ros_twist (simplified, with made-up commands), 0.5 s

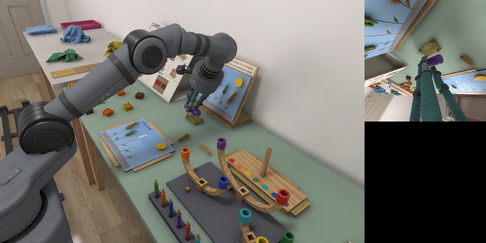R 672 210 808, 2 49 -87, -2 -87 -49, 28. Base. Camera 179 -456 1276, 47 69 -55, 83 -56 1

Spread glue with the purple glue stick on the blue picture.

twist: {linear: {x: 0.026, y: 0.004, z: -0.072}, angular: {x: 0.06, y: 0.01, z: 0.00}}
gripper: {position: 0.022}
cmd_vel: {linear: {x: 0.000, y: 0.000}, angular: {z: 0.000}}
